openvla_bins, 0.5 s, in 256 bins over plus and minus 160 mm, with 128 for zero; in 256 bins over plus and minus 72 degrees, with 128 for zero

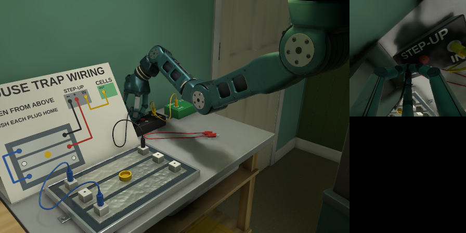R -151 3 1121, -15 95 26, 94 22 -25, 6, tips 0 -11 151, 10 6 151, -10 6 151. Camera 510, 0 -92 -40

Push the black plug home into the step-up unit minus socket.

128 123 126 128 128 128 20 128 108 139 151 142 144 105 143 144
